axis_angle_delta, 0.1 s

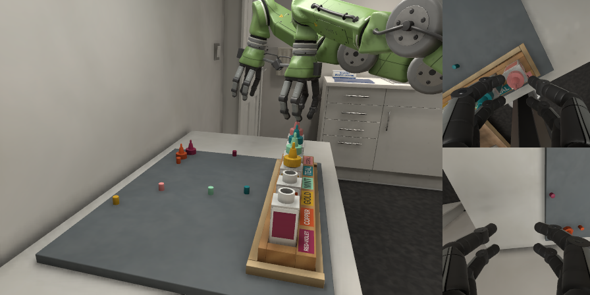R 590 -396 206, 23 -8 -97, 16 99 -4, 55, tips 18 -36 146, 18 35 146, -18 35 147, -18 -35 147. L 405 -199 185, 0 0 -100, -55 -84 0, 33, tips 18 24 147, 18 -24 147, -18 -24 146, -18 24 147. Base. Camera 403 651 355, 23 -92 -31, -97 -25 2

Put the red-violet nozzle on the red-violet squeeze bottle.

right position: 0.1 0.0 0.1; rotation: 0.11 0.09 -0.99 0.5; gripper: 5.8; thumb: 0.0 -0.1 0.0; index: 0.0 0.2 0.0; middle: 0.0 0.2 0.0; ring: 0.0 -0.2 0.0
left position: 1.4 0.0 2.6; rotation: 0.03 0.02 1.00 2.0; gripper: 3.3; index: 0.0 -0.1 0.0; middle: 0.0 0.0 0.0; ring: 0.0 0.0 0.0
base: 0.0 0.0 0.0
